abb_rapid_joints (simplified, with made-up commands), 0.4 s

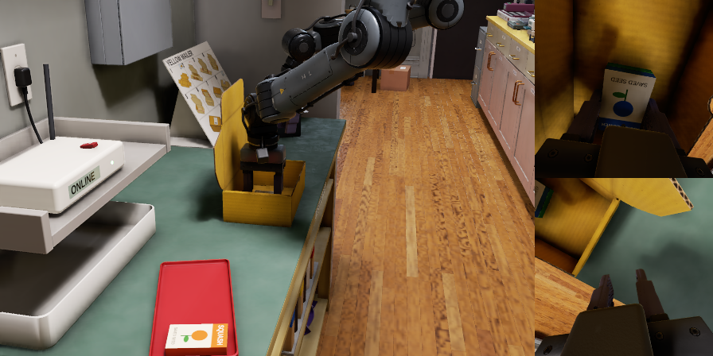R joints -19 12 -18 103 -7 -74 -17, 319 -176 945, 14 0 -99, 71 -70 10, 33. L joints 5 4 -41 64 -16 -64 -34, 328 45 835, 0 0 -100, -100 -2 0, 57. Torso joints 718. Base. Camera 62 1231 1350, 20 -91 -36, -98 -21 0
T_ROB_R: MoveAbsJ [-18.6,11.6,-18.1,103.0,-7.4,-74.1,-17.3], v10, fine, tool0;
T_ROB_R: g_MoveTo 32.9;
T_ROB_L: MoveAbsJ [5.3,4.0,-41.2,63.6,-15.6,-64.2,-33.8], v10, fine, tool0;
T_ROB_L: g_MoveTo 56.6;
Set_torso [718.2];
Set_base [0.0,0.0,0.0];

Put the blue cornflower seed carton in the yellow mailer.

T_ROB_R: MoveAbsJ [-18.6,11.5,-18.0,103.0,-7.4,-74.1,-17.3], v10, fine, tool0;
T_ROB_L: MoveAbsJ [5.5,3.8,-41.4,62.7,-15.4,-63.7,-33.9], v10, fine, tool0;
T_ROB_L: g_MoveTo 71.7;
Set_base [0.0,-0.1,0.0];
